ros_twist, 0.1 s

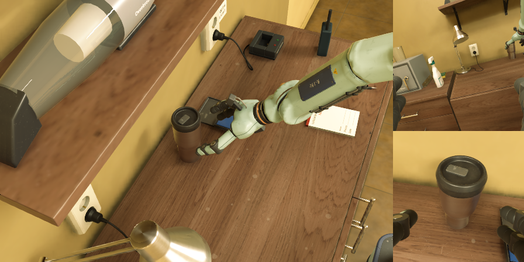R 94 -809 1022, 7 -75 -65, -100 -9 0, 117, tips 0 -71 177, 15 69 178, -15 69 178. L 514 50 1186, 9 -99 -7, -97 -8 -23, 152, tips 0 92 177, 15 -91 178, -15 -91 178. Camera 799 -445 1983, -55 -32 -77, -44 90 -6

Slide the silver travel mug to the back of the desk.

right_twist: {linear: {x: -0.007, y: 0.042, z: 0.029}, angular: {x: 0.00, y: 0.00, z: 0.00}}
right_gripper: {position: 0.118}
right_thumb: {thumb_x: 0.000, thumb_y: 0.000, thumb_z: 0.000}
right_index: {index_x: 0.000, index_y: 0.000, index_z: 0.000}
right_middle: {middle_x: 0.000, middle_y: 0.000, middle_z: 0.000}
left_twist: {linear: {x: 0.000, y: 0.000, z: 0.000}, angular: {x: 0.00, y: 0.00, z: 0.00}}
left_gripper: {position: 0.152}
left_thumb: {thumb_x: 0.000, thumb_y: 0.000, thumb_z: 0.000}
left_index: {index_x: 0.000, index_y: 0.000, index_z: 0.000}
left_middle: {middle_x: 0.000, middle_y: 0.000, middle_z: 0.000}
